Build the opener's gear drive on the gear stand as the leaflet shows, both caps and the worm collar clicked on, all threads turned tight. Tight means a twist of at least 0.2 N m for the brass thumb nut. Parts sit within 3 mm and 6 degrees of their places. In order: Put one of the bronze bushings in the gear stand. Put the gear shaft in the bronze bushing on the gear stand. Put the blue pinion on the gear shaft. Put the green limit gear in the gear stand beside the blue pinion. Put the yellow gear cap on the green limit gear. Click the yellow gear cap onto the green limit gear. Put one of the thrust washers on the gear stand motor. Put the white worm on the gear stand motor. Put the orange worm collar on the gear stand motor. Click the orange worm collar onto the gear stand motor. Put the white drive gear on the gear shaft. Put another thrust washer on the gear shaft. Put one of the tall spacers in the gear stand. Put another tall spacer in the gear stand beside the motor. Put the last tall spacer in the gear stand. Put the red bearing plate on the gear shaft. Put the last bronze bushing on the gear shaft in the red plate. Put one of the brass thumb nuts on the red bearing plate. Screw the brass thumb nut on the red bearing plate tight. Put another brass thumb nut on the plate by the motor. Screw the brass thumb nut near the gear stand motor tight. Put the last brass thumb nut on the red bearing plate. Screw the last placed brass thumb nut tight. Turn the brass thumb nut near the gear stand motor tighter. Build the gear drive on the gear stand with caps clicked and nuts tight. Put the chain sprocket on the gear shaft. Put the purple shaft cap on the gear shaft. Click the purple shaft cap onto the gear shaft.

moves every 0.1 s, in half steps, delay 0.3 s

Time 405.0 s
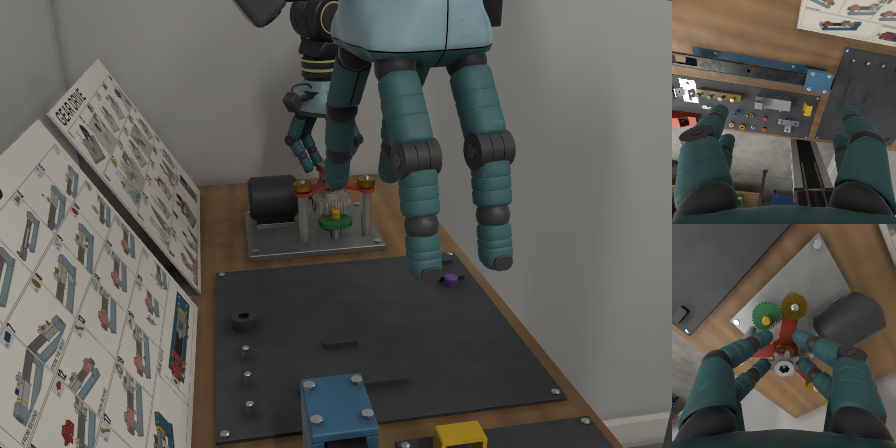C523 R493579493500600501414500550019t518481630i519517629m481524631r481477631e550482523 L508534334500600500470500595112t519566631i519434631m481434631r481566631e573490295

R502510499
R503520498
R504518499
hold
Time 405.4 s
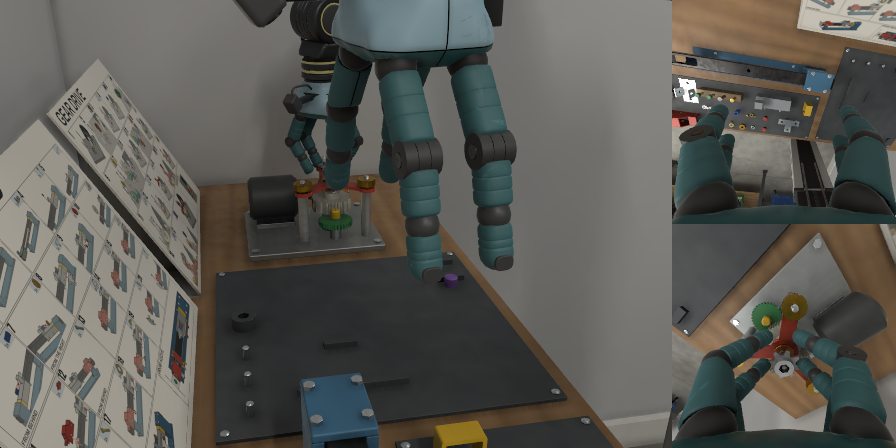C523 R493579493500600501414500550019t518481630i519517629m481524631r481477631e550483523 L508534334500600500470500595112t519566631i519434631m481434631r481566631e573490295

hold
hold
R502498499
hold
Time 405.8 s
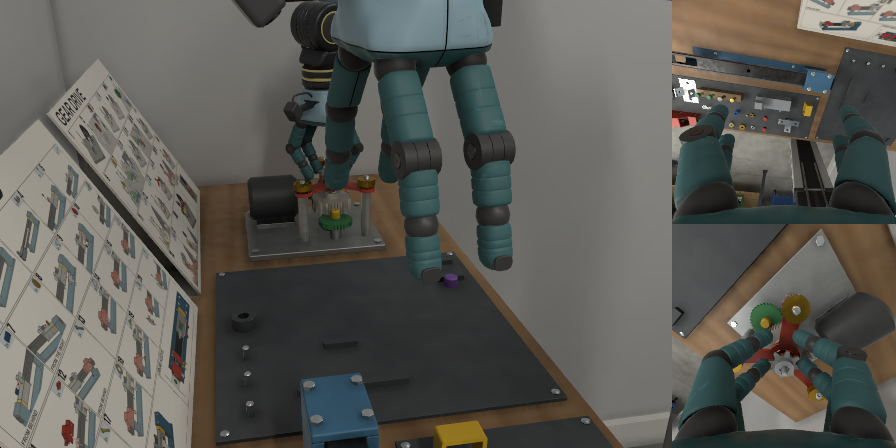C523 R493582493500600501414500550019t518481630i519517629m481524631r481477631e549484523 L508534334500600500470500595112t519566631i519434631m481434631r481566631e573490295

hold
Rt500498501i500502501m500495499r500505499
Rt500493501i500508502m500501500r500499500
Rt500490501i500512502m500505500r500495500
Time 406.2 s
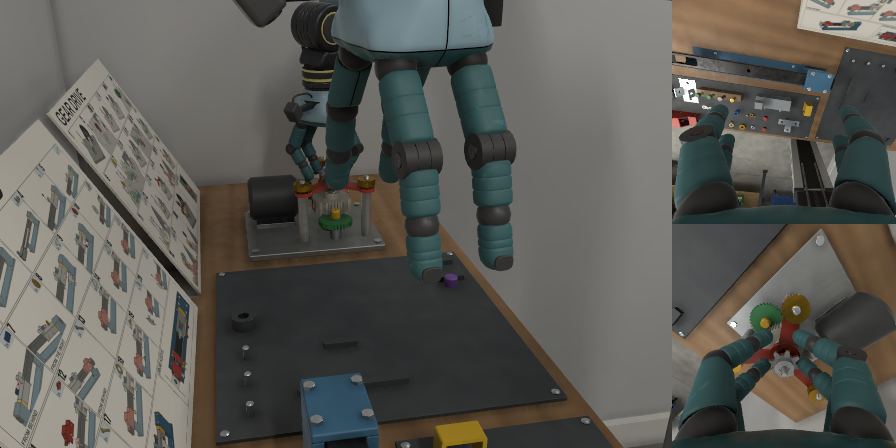C523 R493582493500600501414500550019t518481630i519517629m481524631r481477631e549485523 L508534334500600500470500595112t519566631i519434631m481434631r481566631e573490295

Rm500505501r500494501
Rm500505500r500495500
Rm500503500r500497500
Rm500501500r500499500
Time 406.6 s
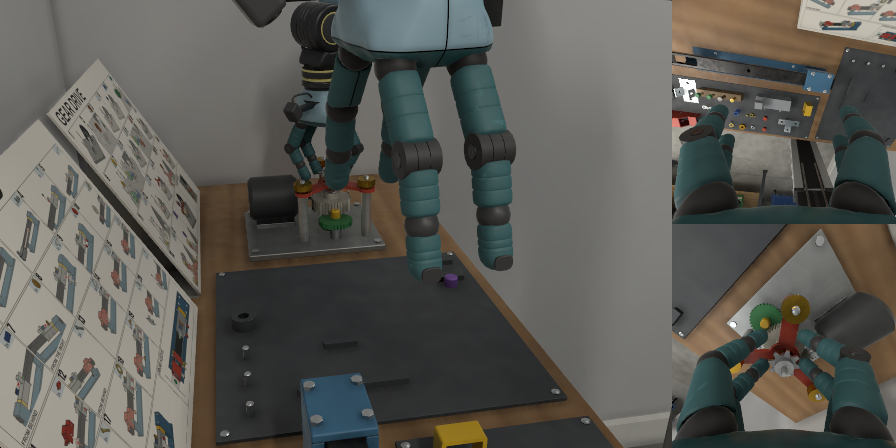C523 R493582493500600501414500550037t518473631i519526631m481527631r481473631e549484523 L508534334500600500470500595112t519566631i519434631m481434631r481566631e573490295

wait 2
R502478499500498500500
R505456497500492500500
R517440486500484500500
R533440473500474500500
R555468453500466500500
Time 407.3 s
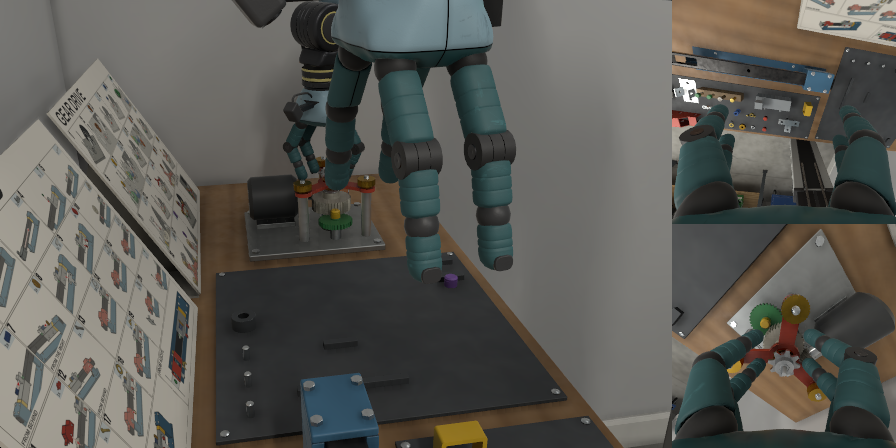C523 R493580493500600501413499550041t518471631i519528631m481529631r481471631e550483523 L508534334500600500470500595112t519566631i519434631m481434631r481566631e573490295

R571502437499460498500
R580530429499456498500
R580542426499454498500
R580548426499454498500
